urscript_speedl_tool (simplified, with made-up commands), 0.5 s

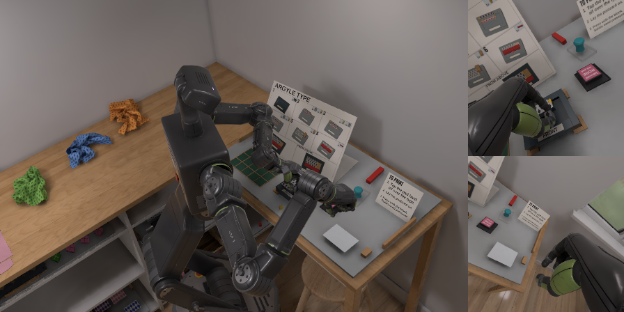R 190 1122 941, 0 100 -1, 83 0 56, 5, tips 15 32 124, 15 61 125, 6 43 74, -10 41 66, -21 39 59. L 90 1354 1274, 12 98 -15, -78 0 -62, 1, tips 15 -35 124, 16 -58 126, 7 -45 64, -10 -42 57, -22 -41 52. Base. Camera 1438, -7 67 73, 99 11 0

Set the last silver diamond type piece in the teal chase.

right: speedl(in_tool([0.001, 0.000, 0.000, 0.00, 0.00, 0.00]), a=5)
right: rq_move(241)
right: set_thumb([0.000, 0.000, 0.000])
right: set_index([0.000, 0.000, 0.000])
right: set_middle([0.000, 0.000, 0.000])
right: set_ring([0.000, 0.000, 0.000])
right: set_little([0.000, 0.000, 0.000])
left: speedl(in_tool([-0.005, 0.000, 0.029, 0.02, 0.00, -0.08]), a=5)
left: rq_move(254)
left: set_thumb([0.000, 0.000, 0.000])
left: set_index([0.000, 0.000, 0.000])
left: set_middle([0.000, 0.000, 0.000])
left: set_ring([0.000, 0.000, 0.000])
left: set_little([0.000, 0.000, 0.000])
set_base([0.000, 0.000, 0.000])
